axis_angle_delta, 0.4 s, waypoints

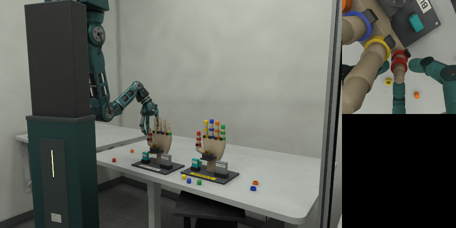R 384 -136 162, -1 0 -100, -12 99 0, 31, tips 0 -25 152, 21 12 152, -19 11 151. Base. Camera -947 -744 459, 93 34 -14, 34 -94 0

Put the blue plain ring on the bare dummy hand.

position: 0.0 0.0 1.2; gripper: 3.2; thumb: 0.0 0.0 -0.1; index: 0.0 0.0 -0.1; middle: -0.3 0.2 0.0
base: 0.0 0.0 0.0
